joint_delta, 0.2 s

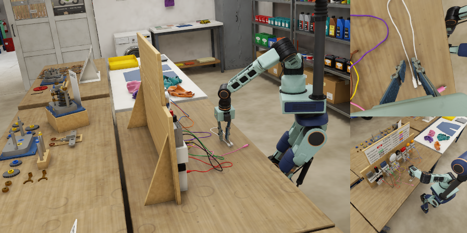R joints -83 62 -58 111 57 47 61, 412 231 30, 8 -19 -98, -91 -41 0, 21. Torso joints 358. Base. Camera 230 2095 855, 22 -91 -34, -98 -20 -10

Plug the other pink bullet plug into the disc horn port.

R505504511500508489497500
